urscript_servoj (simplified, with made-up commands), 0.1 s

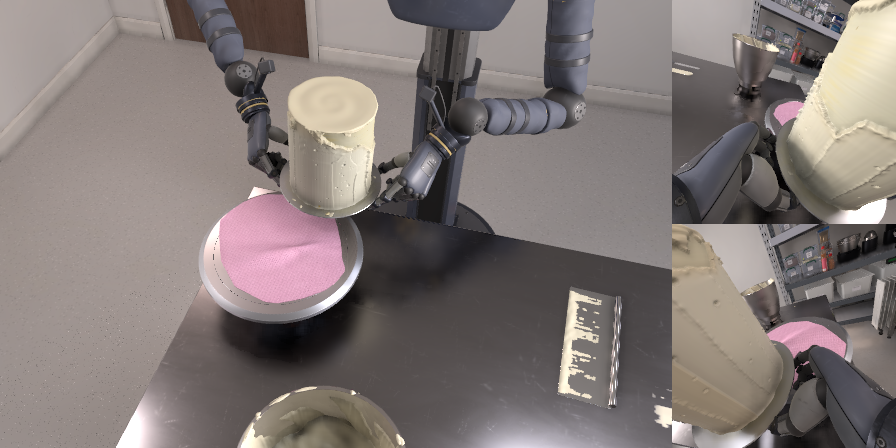R joints 74 73 -109 112 158 4 -15, 506 -212 160, 9 82 -57, 99 -15 -6, 47, tips 10 5 124, 12 91 125, 6 44 72, -10 40 64, -21 39 58. L joints 13 12 -35 112 18 -55 71, 508 -54 156, 8 -81 -58, -99 -14 6, 46, tips 9 -6 125, 12 -90 125, 6 -43 67, -10 -41 60, -22 -40 54. Torso joints 863. Camera 1335 148 1034, -62 -21 -76, -29 96 -3
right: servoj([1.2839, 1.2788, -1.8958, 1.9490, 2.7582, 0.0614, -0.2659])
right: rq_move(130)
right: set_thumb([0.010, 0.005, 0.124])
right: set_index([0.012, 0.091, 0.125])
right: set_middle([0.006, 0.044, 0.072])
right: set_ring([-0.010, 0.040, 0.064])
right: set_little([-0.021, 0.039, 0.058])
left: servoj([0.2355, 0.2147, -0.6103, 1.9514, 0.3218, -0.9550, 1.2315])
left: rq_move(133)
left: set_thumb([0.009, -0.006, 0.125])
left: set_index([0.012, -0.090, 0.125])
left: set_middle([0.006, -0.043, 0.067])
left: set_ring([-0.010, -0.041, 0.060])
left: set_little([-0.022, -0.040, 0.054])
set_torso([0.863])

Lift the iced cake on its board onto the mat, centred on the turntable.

right: servoj([1.3717, 1.2137, -1.9355, 1.8073, 2.7070, -0.0264, -0.1851])
right: rq_move(128)
right: set_thumb([0.015, 0.005, 0.124])
right: set_index([0.015, 0.090, 0.125])
left: servoj([0.4190, 0.2133, -0.7190, 1.8022, 0.3318, -0.9181, 1.3235])
left: rq_move(137)
left: set_thumb([0.015, -0.007, 0.125])
left: set_index([0.015, -0.087, 0.126])
left: set_middle([0.006, -0.044, 0.068])
left: set_ring([-0.010, -0.042, 0.060])
left: set_little([-0.021, -0.040, 0.054])
set_torso([0.865])
